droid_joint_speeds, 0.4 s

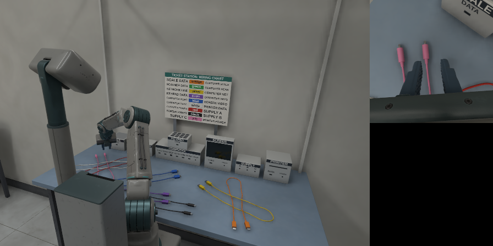R joints -25 41 36 83 -47 35 37, 540 509 76, 40 36 -84, 68 -74 0, 27. Torso joints 394. Base. Camera -502 -355 701, 89 30 -33, 33 -94 3

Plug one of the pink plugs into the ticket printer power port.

[-0.09, 0.08, -0.10, -0.03, -0.09, -0.11, 0.07, 0.75, 0.000, 0.000, 0.000, 0.000]
